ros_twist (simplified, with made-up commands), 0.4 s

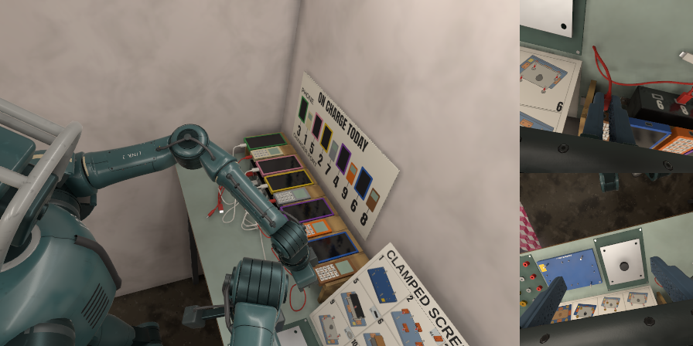R 362 -206 268, 0 0 -100, 0 100 0, 110. L 575 -36 102, 34 0 -94, -2 100 0, 8. Base. Camera 257 -405 866, 30 68 -67, 94 -33 9

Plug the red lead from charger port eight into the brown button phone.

right_twist: {linear: {x: 0.000, y: 0.000, z: 0.000}, angular: {x: 0.00, y: 0.00, z: 0.00}}
right_gripper: {position: 0.110}
left_twist: {linear: {x: 0.011, y: 0.008, z: -0.002}, angular: {x: 0.01, y: 0.00, z: -0.02}}
left_gripper: {position: 0.000}
cmd_vel: {linear: {x: 0.000, y: 0.000}, angular: {z: 0.000}}
